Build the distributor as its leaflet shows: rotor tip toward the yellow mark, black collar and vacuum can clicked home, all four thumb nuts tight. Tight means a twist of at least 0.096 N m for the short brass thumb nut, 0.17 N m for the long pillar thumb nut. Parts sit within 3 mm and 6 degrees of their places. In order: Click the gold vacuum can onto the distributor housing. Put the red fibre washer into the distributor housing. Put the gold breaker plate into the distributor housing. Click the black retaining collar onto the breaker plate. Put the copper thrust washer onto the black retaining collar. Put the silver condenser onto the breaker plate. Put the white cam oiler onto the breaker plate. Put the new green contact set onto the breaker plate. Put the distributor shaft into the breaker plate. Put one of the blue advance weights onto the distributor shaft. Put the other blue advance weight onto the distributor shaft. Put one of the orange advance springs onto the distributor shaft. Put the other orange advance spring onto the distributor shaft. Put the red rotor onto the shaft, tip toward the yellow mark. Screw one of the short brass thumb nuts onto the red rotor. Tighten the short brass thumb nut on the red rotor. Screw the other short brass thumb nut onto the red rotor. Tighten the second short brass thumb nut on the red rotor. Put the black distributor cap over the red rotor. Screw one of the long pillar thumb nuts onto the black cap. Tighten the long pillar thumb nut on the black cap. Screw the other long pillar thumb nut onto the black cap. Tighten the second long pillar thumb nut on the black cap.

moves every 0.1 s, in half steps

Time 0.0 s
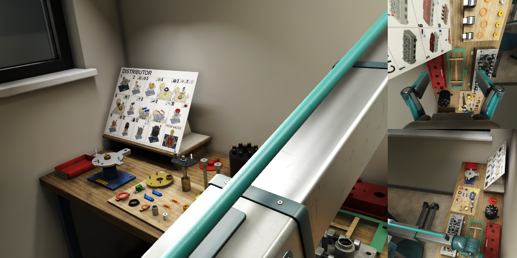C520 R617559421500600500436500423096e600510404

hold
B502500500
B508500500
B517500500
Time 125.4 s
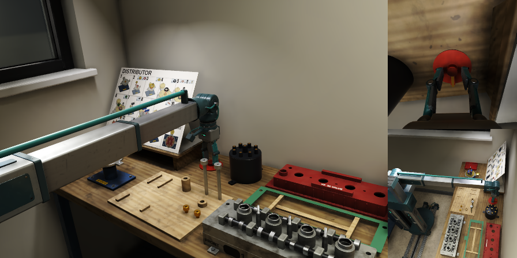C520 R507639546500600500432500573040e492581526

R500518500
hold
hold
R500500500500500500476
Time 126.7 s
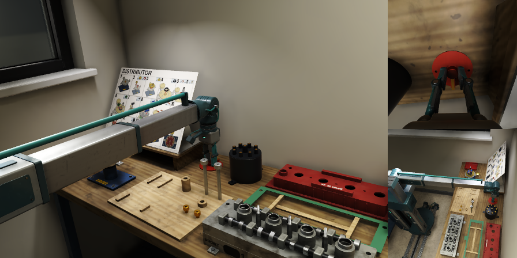C520 R507641546500600500432500573025e492583526

R472464447500468500500
R457454418500450500500
R440446396500432500500
R430442384500420500500
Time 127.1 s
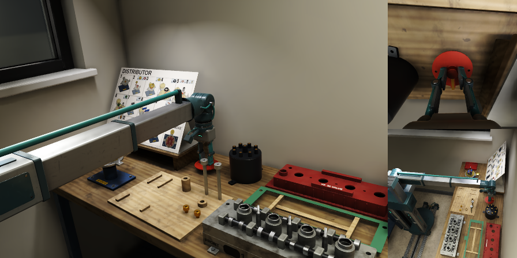C520 R501634536500600500417500556025e487577515

R421440383500410500500
R414438387500402500500
R406438393500396500500
R399436400500390500500
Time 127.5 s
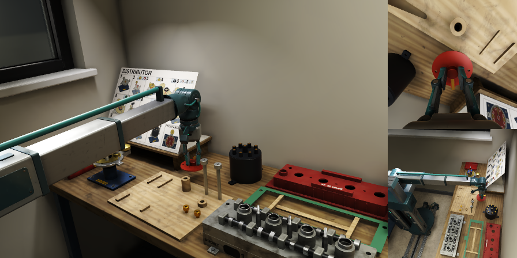C520 R488625518500600500400500509025e473569497

R391434412498384501500
R383434424498378501500
R377432445500374500500
R373434462500372500500
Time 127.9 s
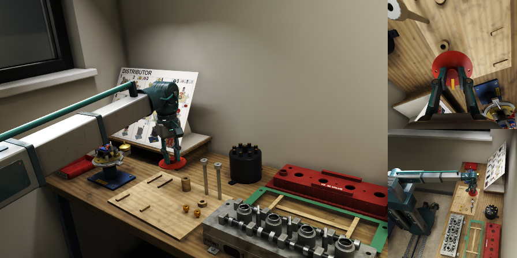C520 R471614505500600500415500448025e457560484

R369434484500370500500
R367436503500370500500
R365440525500372500500
R365444544500376500500
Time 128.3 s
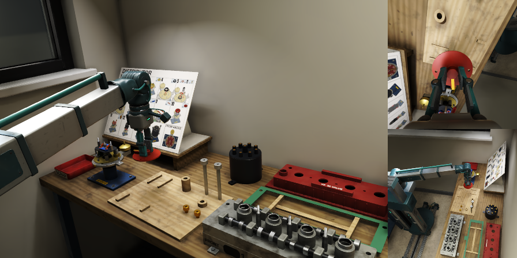C520 R450604504500600500468501405025e438551482

R368450562500380500500
R372456575500386500500
R377464587498390501500
R382470596500396500500
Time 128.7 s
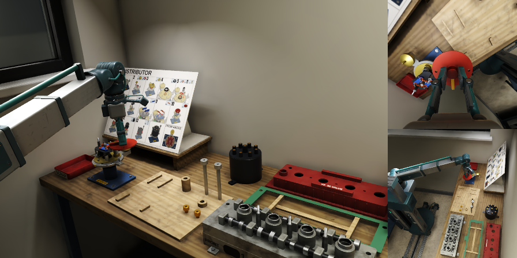C520 R430597515501600500530500404025e421545492

R389482601500404500500
R399494597500416500500
R423510579501436502500
R448520556501456502500
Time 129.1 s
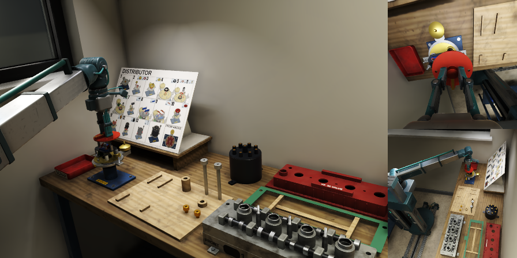C520 R414595530501600500570500429025e407543506

R473520529
R488512513
hold
hold
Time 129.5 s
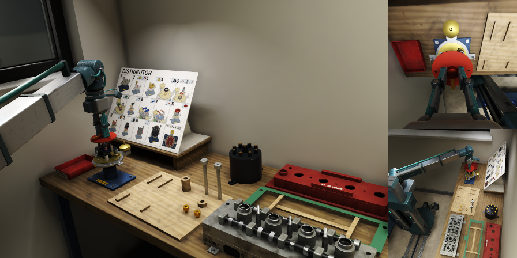C520 R411598533500600501577500436025e404545509

hold
R500502500
R501504502
R501508502
R501508502
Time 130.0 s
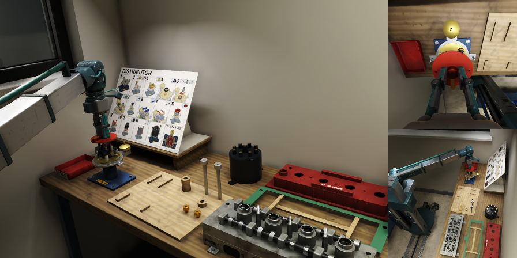C520 R411599534500600501577501436025e404545509

R500510500
R500512500
hold
hold
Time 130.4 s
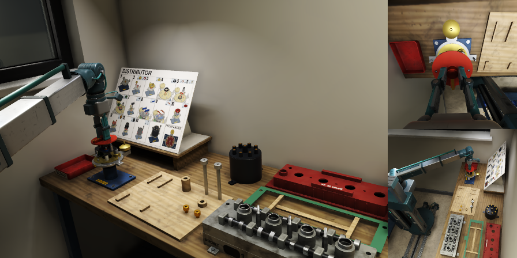C520 R411600534500600501577501436025e404547509

hold
hold
R500506500
R500510500
R500516500
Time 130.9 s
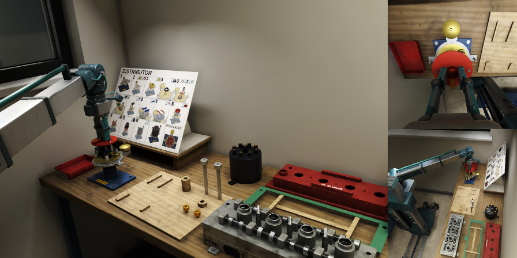C520 R411601534500600501577501436025e404548509

R500516500
R500512500
hold
hold
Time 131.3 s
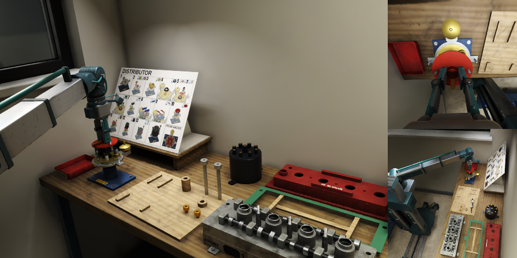C520 R411603534500600501577501436025e404550509

hold
R500500500500500500510
R500500500500500500508
hold
hold
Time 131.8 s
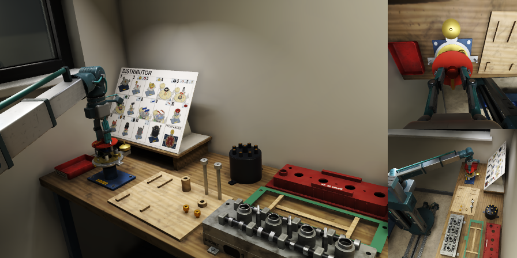C520 R411603534500600501577501436035e404550509

hold
hold
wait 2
R500486500
R503470497
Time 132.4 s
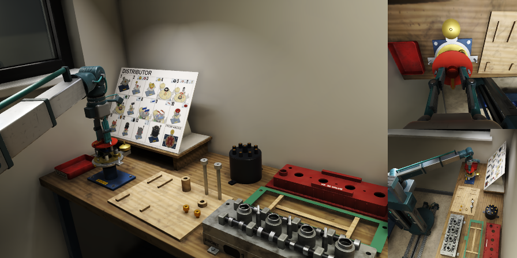C520 R411602534500600501577501436033e404549509

R520454480500506500500
R544446459500514500500
R571464432500524500500
R592490414498530501500
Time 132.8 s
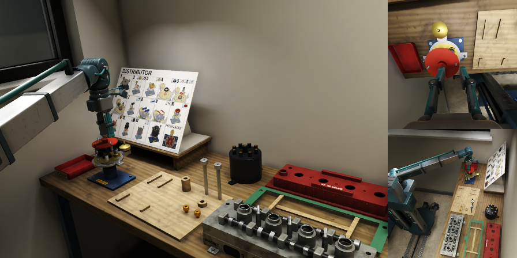C520 R418595527500600501572501430033e409543505

R604516403498534501500
R610532398500536500500
R610542398499536498500
R609546396499536498500
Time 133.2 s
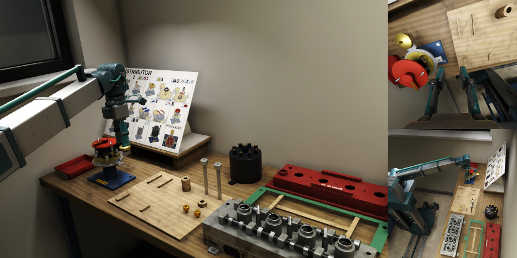C520 R434600512500600501557501418033e423546490

R607550398499536498500
R606554399500536500500
R607556401500534500500
R606558402500534500500
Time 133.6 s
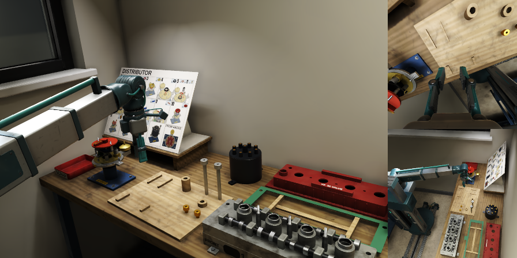C520 R451608496500600501541501409033e437554476

R606560402499534498500
R606562402499534498500
R604564403499534498500
R601566403499534498500
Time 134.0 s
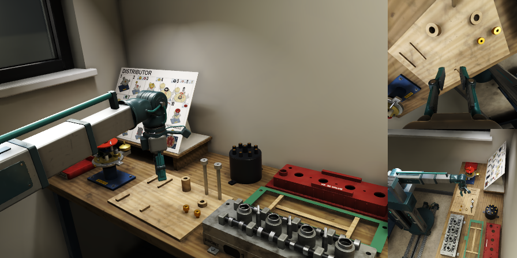C520 R468618481500600500523500403033e451562463

R598566409500532500500
R591564412500530500500
R572554431500524500500
R550542451499518498500
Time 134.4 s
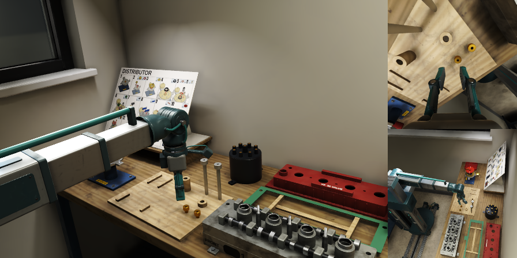C520 R481628468499600501508501400033e463570451

R527526473
hold
hold
hold
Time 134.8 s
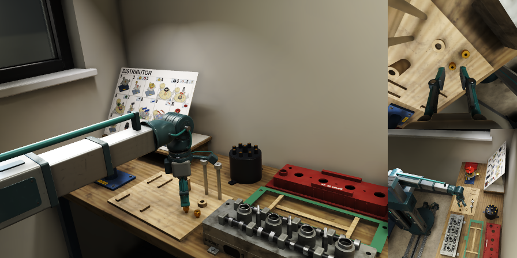C520 R484630466500600500505500400033e466573448

R500500500
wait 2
R500504500
R500512500
R501524502
R501532502
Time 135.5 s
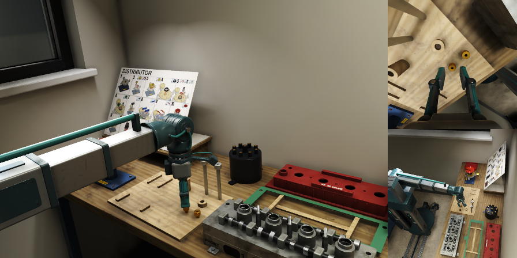C520 R484632466500600500505500400033e466575448

R501532502
R500526500
hold
hold
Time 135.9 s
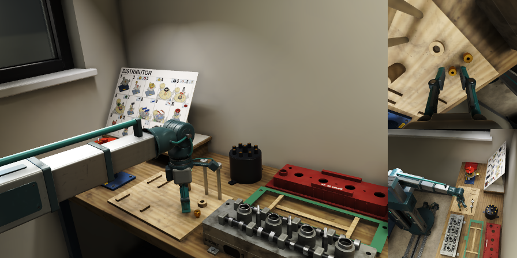C520 R484636466500600500505500400033e466578448

hold
R500500500500500500477
hold
hold
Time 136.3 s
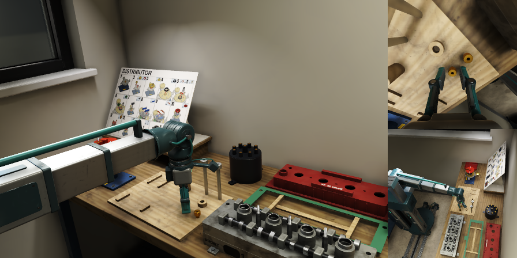C520 R484636466500600500505500400030e466578448

hold
hold
hold
hold
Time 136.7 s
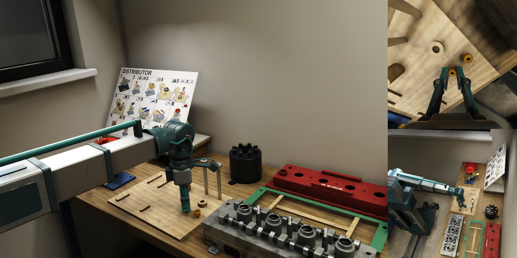C520 R484636466500600500505500400018e466578448

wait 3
R500498500
R500492500
R500476500
R495458504500498500500
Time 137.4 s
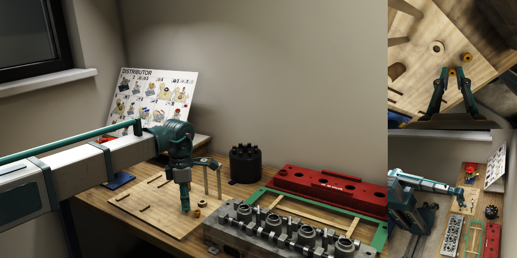C520 R484634466500600500505500400018e466578448

R471442528500488500500
R441432554500476500500
R416428580500466500500
R402432591500460500500
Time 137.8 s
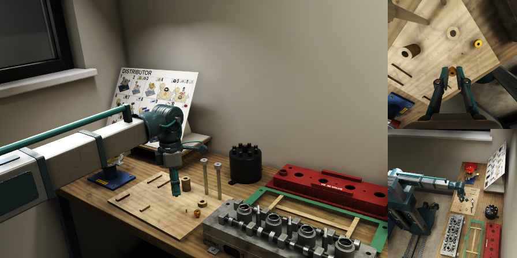C520 R475624474501600500517500401018e460569454

R397434595500458500500
R396438597501456502500
R394440598501456502500
R394442598501456502500
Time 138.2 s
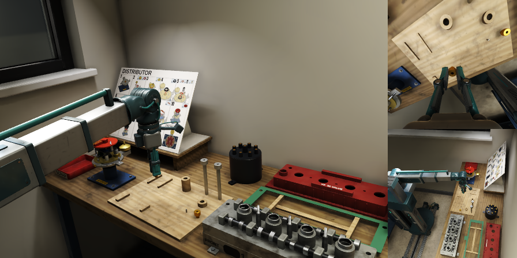C520 R459614489501600500540500408018e446561467

R393444599500456500500
R393444599500456500500
R391446601500456500500
R391446601501456502500
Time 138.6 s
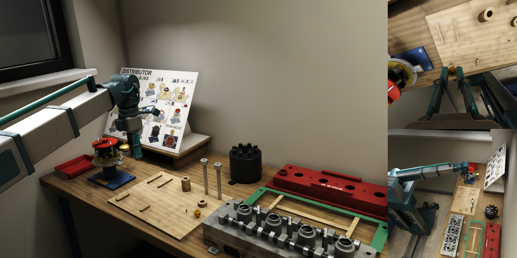C520 R442606505501600500560500420018e432553481

R391448601500456503500
R393450599501456502500
R400456593500460500500
R410464582500464500500
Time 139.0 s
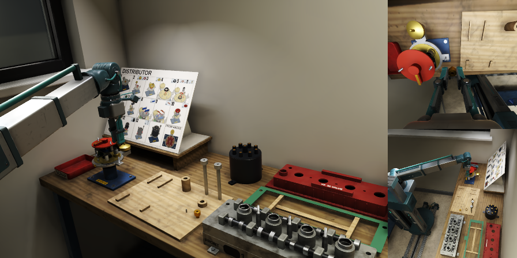C520 R426598520501600500577500436018e419546495

R429476565500472500500
R450486546501480502500
R473494527501488502500
hold
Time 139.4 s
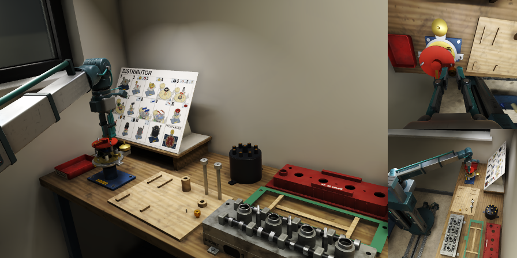C520 R418596527500600500583500445018e411543503

hold
R498500501
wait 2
R500502500
R501504502
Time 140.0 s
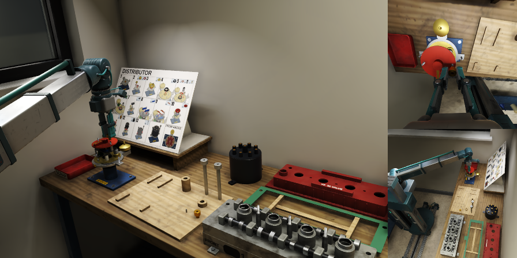C520 R418596527500600501584500445018e411543504

R501508502
R501508502
R500510500
R500512500
